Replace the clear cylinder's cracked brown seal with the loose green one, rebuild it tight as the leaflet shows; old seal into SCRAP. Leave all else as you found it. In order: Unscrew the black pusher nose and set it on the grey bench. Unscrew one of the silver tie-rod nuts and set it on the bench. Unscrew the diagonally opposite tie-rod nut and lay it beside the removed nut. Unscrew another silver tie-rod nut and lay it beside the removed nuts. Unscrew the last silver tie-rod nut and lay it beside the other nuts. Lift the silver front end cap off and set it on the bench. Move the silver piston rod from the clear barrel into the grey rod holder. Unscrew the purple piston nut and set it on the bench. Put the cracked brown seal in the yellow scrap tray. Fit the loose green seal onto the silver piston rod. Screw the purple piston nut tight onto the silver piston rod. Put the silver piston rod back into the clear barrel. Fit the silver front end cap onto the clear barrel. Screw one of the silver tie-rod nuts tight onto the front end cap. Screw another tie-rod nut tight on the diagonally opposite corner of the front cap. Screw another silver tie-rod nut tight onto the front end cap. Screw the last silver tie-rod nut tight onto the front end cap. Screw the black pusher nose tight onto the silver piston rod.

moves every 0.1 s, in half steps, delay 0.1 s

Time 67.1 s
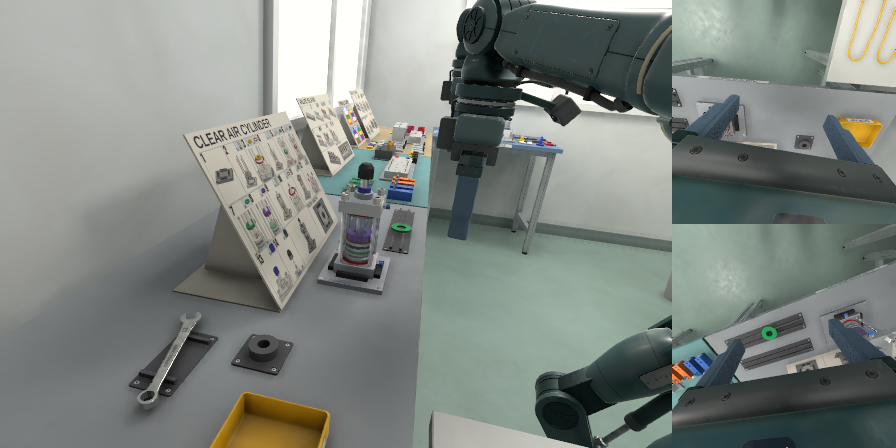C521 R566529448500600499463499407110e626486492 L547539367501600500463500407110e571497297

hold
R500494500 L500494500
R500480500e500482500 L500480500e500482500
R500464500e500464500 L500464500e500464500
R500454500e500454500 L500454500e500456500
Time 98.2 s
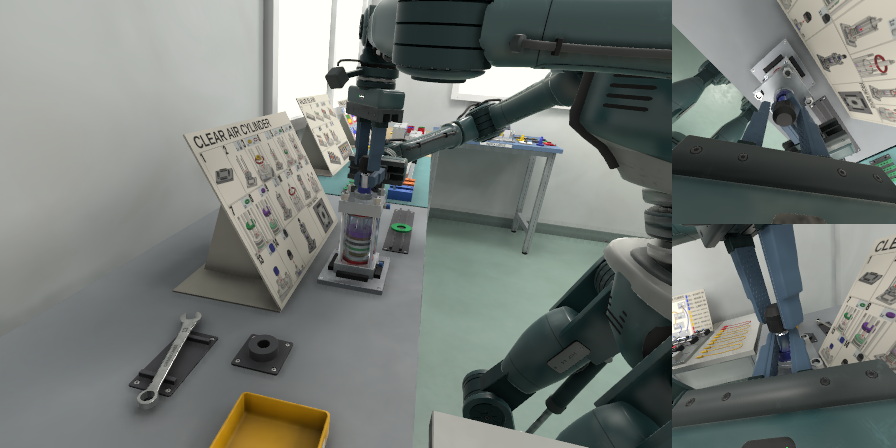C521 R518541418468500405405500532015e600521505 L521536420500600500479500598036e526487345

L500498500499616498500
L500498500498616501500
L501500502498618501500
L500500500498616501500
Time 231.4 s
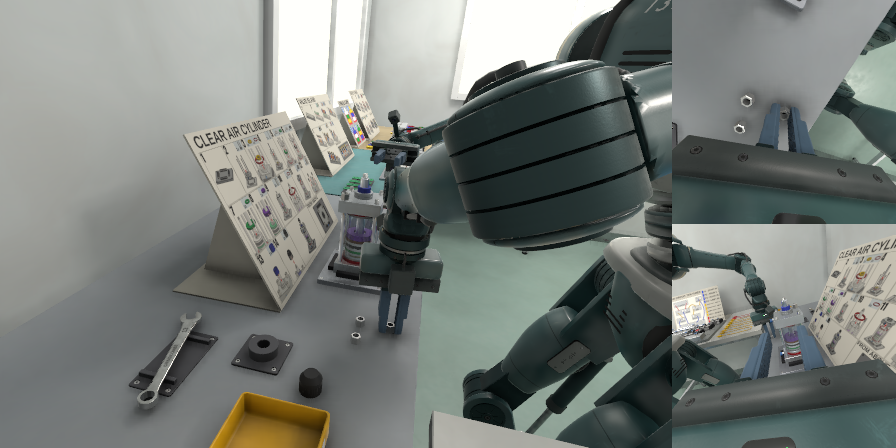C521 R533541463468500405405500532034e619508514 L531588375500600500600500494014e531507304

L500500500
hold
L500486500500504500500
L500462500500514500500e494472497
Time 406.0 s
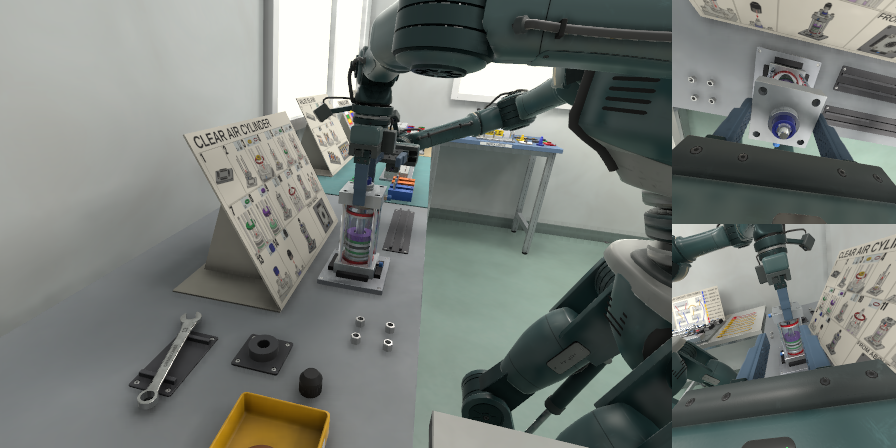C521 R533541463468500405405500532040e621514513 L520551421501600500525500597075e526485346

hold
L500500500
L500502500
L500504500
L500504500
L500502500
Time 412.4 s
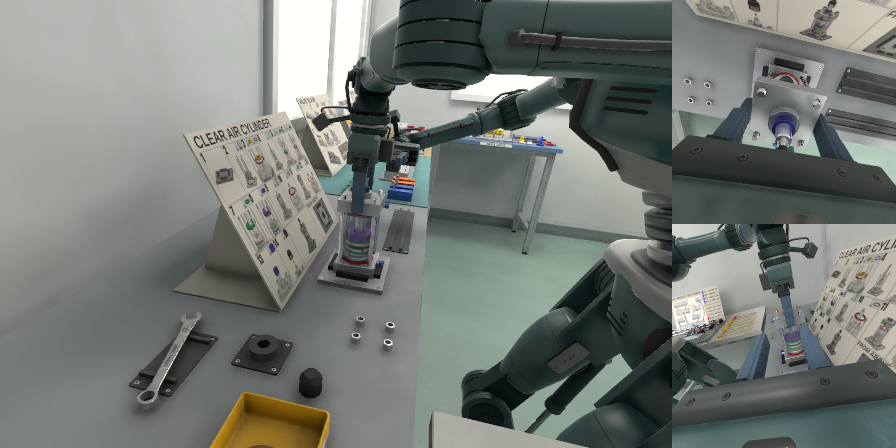C521 R533541463468500405405500532040e621514513 L520554421501600499524501597075e527488347

L500500509
L502500508
L503500505
hold
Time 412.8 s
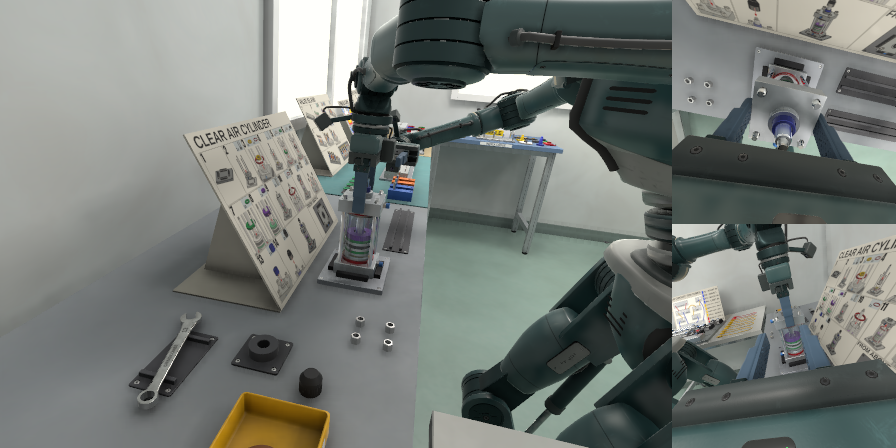C521 R533541463468500405405500532040e621514513 L520555421500600499524501597075e527488348

L505500504
L506500503
L508500502
L507502501
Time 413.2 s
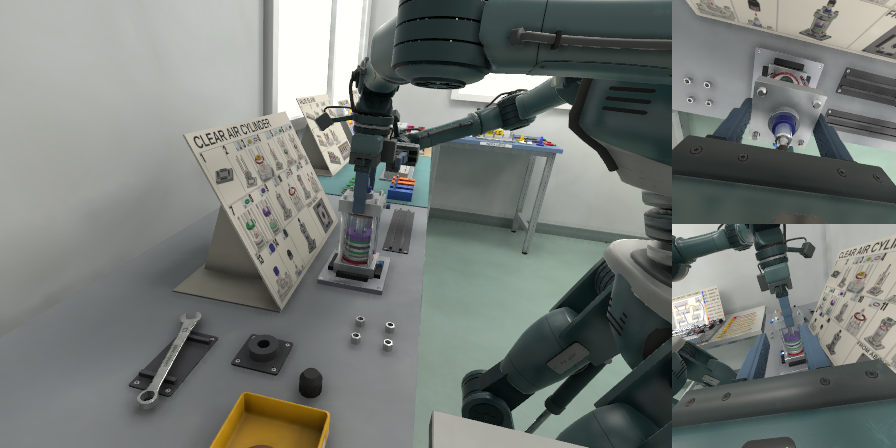C521 R533541463468500405405500532040e621514513 L521555421499600499524501597075e527488347

L507502501
L509500500
L508502498
L506502494
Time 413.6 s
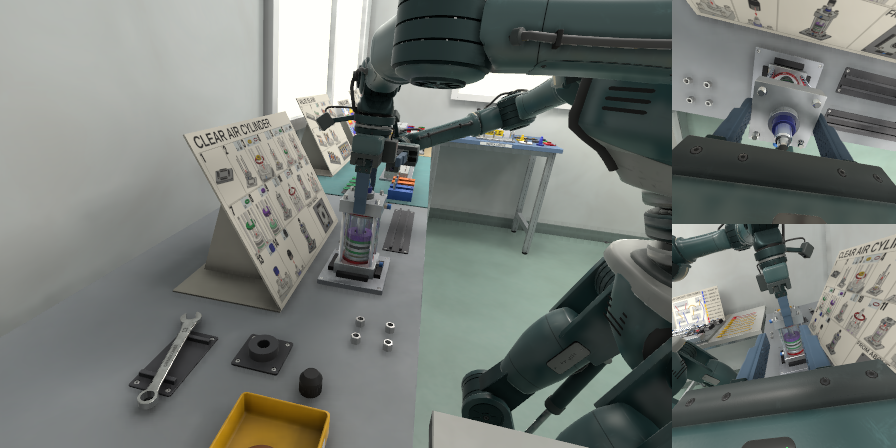C521 R533541463468500405405500532040e621514513 L521554421499600500524500597075e526488346

L504502495
L502502495
hold
L501502493
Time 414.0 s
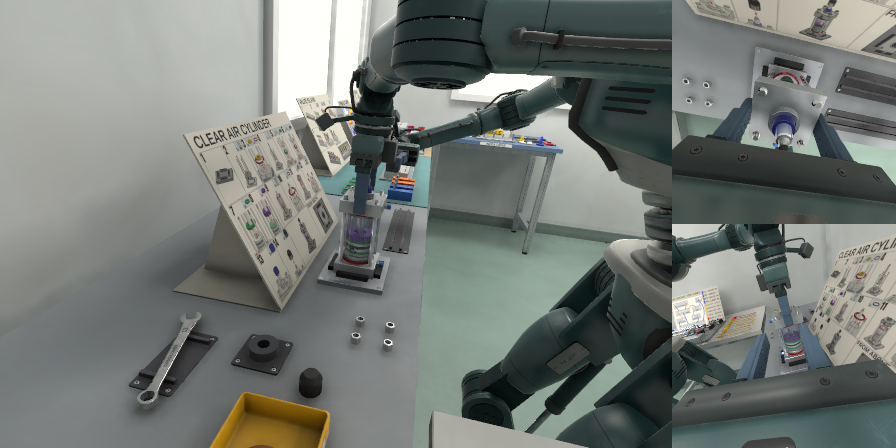C521 R533541463468500405405500532040e621514513 L521554421500600501524499597075e526488345

L498502492
L497502490
L496502493
L495504496
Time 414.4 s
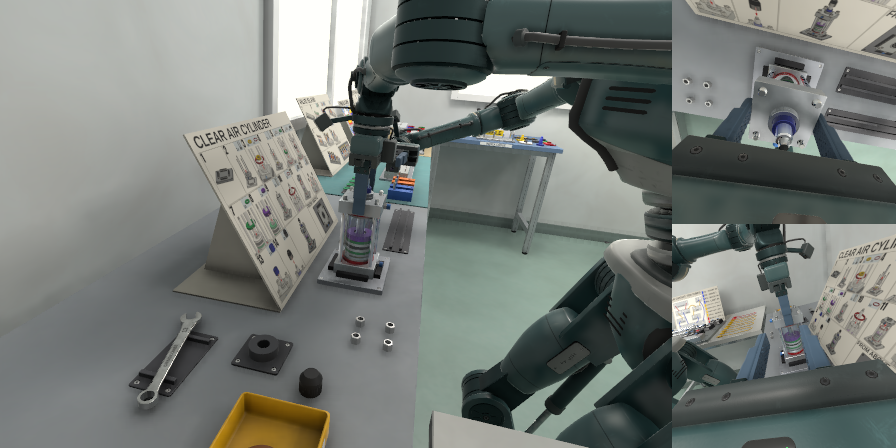C521 R533541463468500405405500532040e621514513 L521554420500600501524499597075e526488345

L493504495
L491502496
L489502497
L490502499
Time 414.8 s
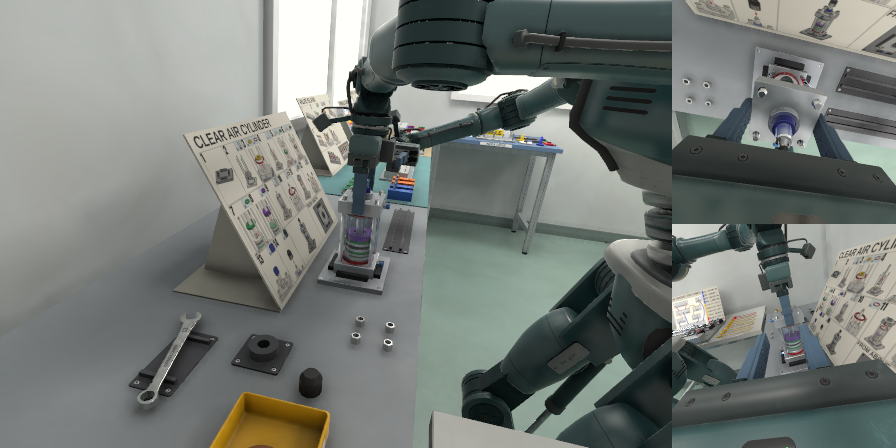C521 R534541463468500405405500532040e621514513 L520554420501600501525499597075e526489345

L488502499
L488502499
L488502499
L491502500
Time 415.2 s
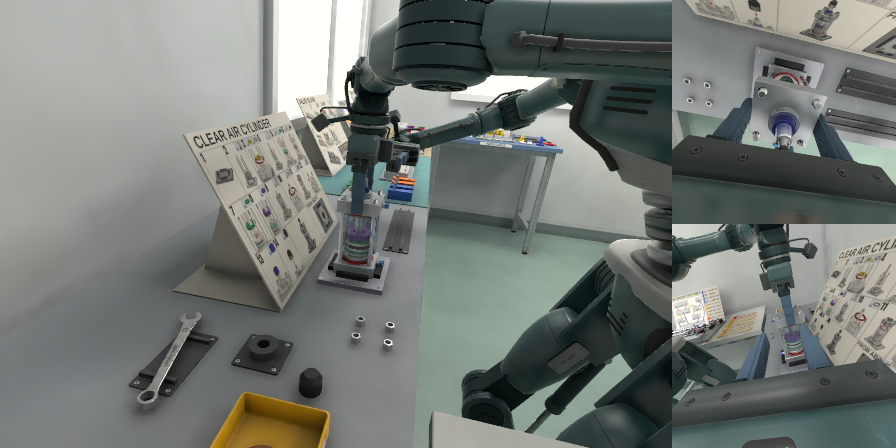C521 R534541463468500405405500532040e621514513 L520554421502600500524500597075e527489346

L494502501500498504500
L496502502500494504500
L496500502
L498500501501496502500
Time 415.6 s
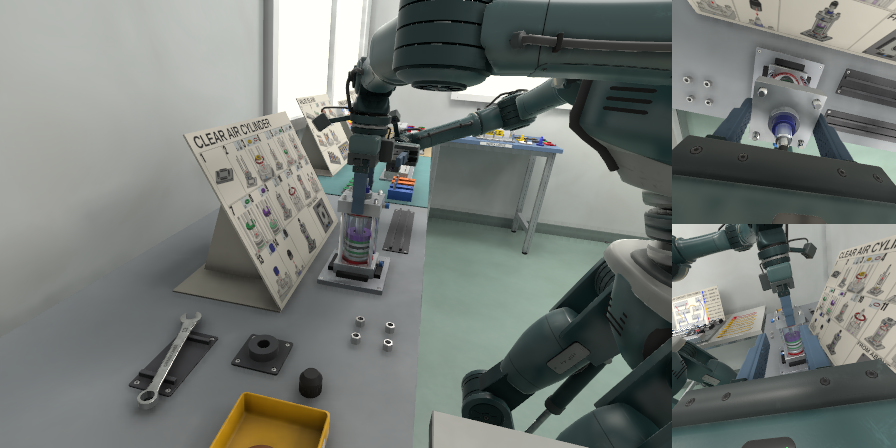C521 R533541463468500405405500532040e621514513 L520555421501600499523500597075e527489347

L498500501501498502500
L498500501501502502500
L496500500500504500500
L497502499500504500500
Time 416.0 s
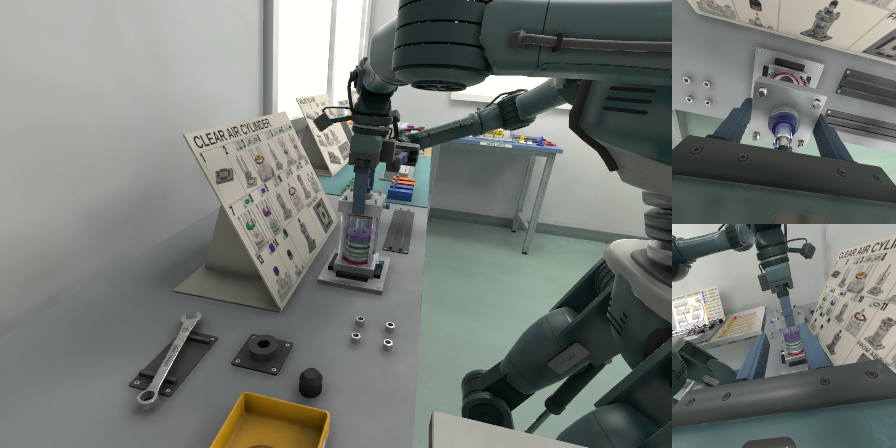C521 R533541463468500405405500532040e621514513 L520555421500600500524500597075e527489346

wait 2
L500504500500500500500
L500502500500498500500
L498502501
L499502503
L502502504
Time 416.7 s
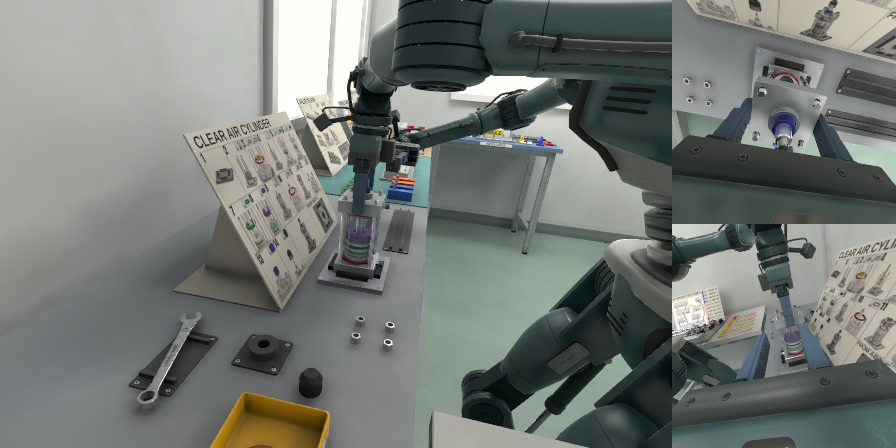C521 R533541463468500405405500532040e621514513 L520555421500600500524500597075e527489346

L505502504
hold
L506502503
L507500505
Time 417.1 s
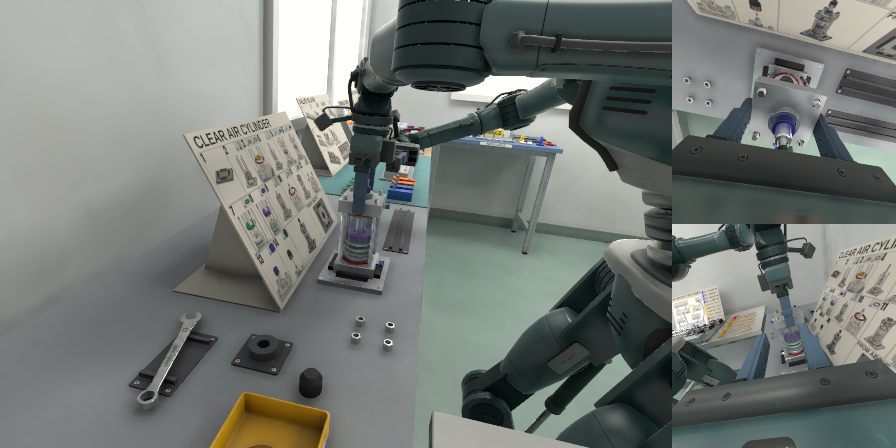C521 R533541463468500405405500532040e621514513 L521555421500600499523501597075e527489347

L510502506
L512502505
L510502501
L512500501
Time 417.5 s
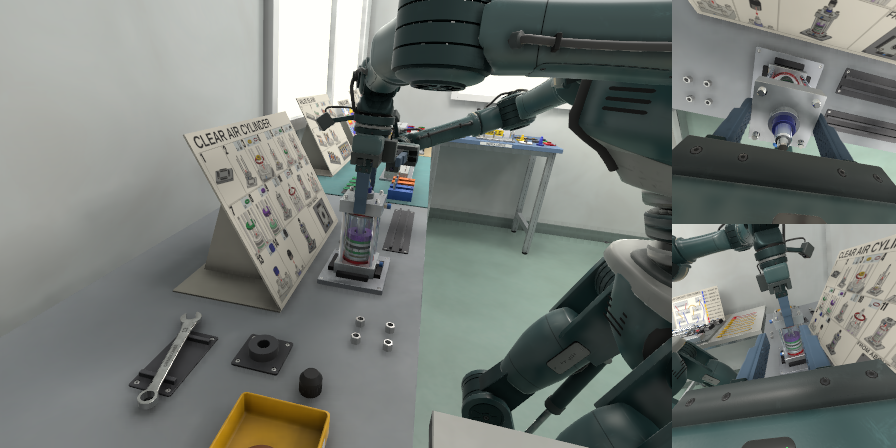C521 R533541463468500405405500532040e621514513 L521554421499600499523501597075e527488347

hold
L507502501
L504502500501502497500
L503502501
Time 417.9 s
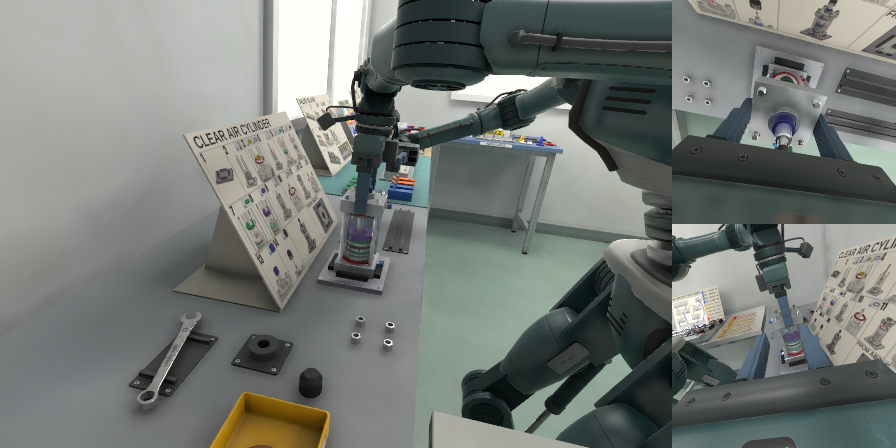C521 R533541463468500405405500532040e621514513 L521554421499600500523500597075e526488346

L503502501
hold
L505502497
hold
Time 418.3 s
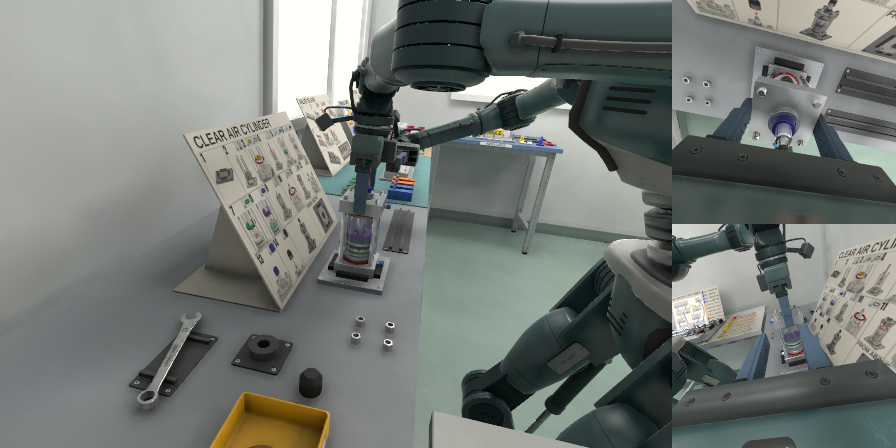C521 R533541463468500405405500532040e621514513 L521555421499600500524500597075e526489346

L504502495
hold
L501502497
L500502496
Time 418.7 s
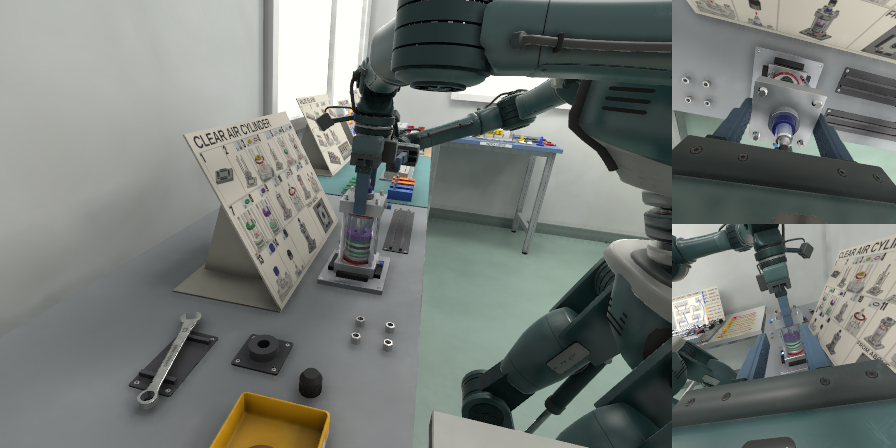C521 R533541463468500405405500532040e621514513 L521555421500600501524500597075e526489346

L503502496497504499500
L503502496
L502502495
hold
hold
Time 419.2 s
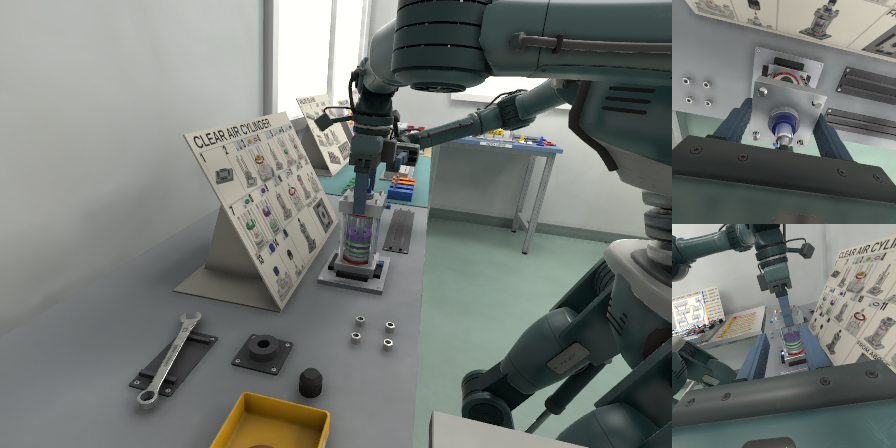C521 R533541463468500405405500532040e621514513 L521555421500600500525500597075e526489346

hold
L502504495
hold
hold
L502502495
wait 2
L502504492
hold
L502502495
L501502493
L502504492
hold
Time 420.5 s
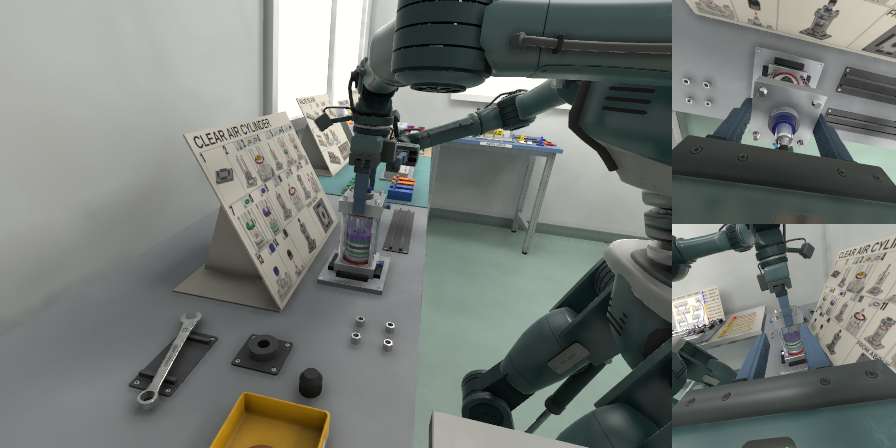C521 R533541463468500405405500532040e621514513 L521554420500600501525499597075e526489345

L499504494
hold
L502502495
L500502496498500501500
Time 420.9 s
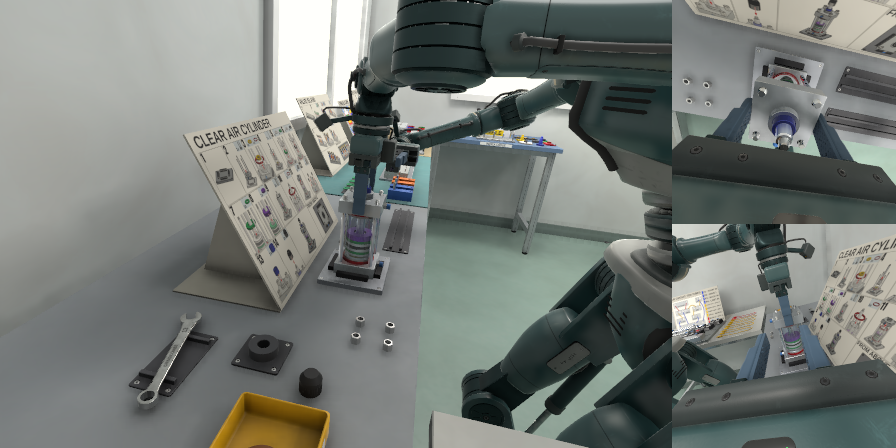C521 R533541463468500405405500532040e621514513 L521555420500600501525499597075e526489345

L498504496
hold
L499502498498496501500
hold
L501502497500500500500
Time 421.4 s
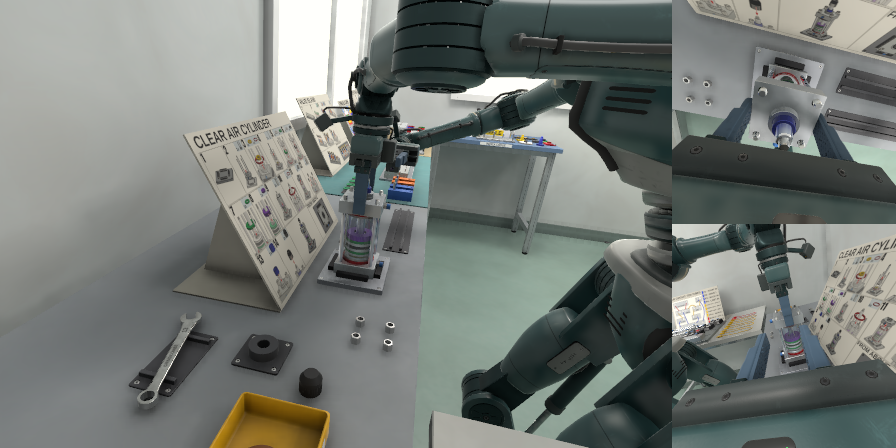C521 R533541463468500405405500532040e621514513 L521555421500600500523500597075e526489346

L502502499500504500500
L502502499500506500500
L503502496500502500500
L503504496500496500500
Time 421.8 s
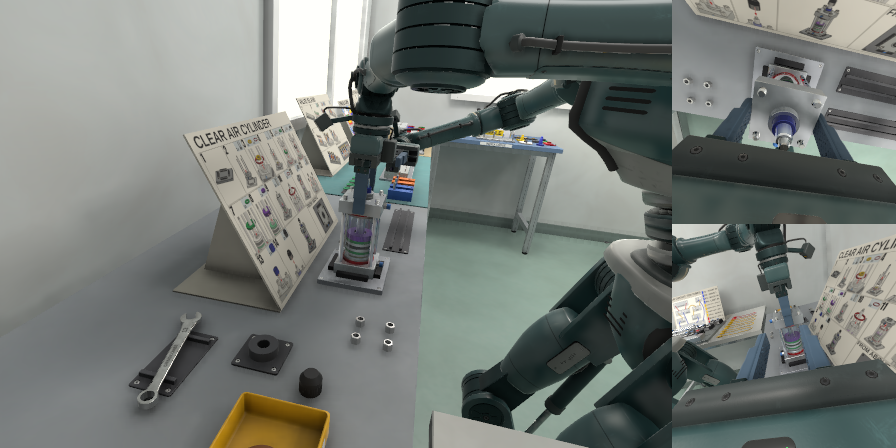C521 R533541463468500405405500532040e621514513 L521555421500600500525500597075e526489346

L504502495
L504502495500496500500
L502504495499498498500
L502504495499502498500
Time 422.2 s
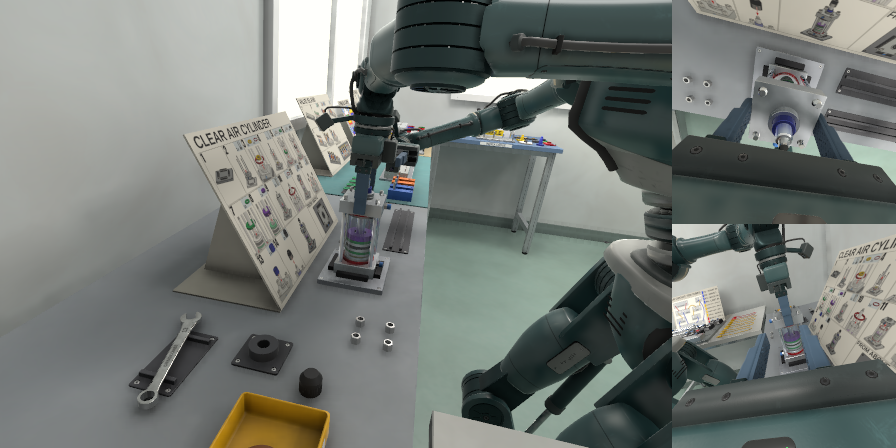C521 R533541463468500405405500532040e621514513 L521555420500600500523500597075e526489345

L502502495
L501502493
L499502494497504499500
L498504496
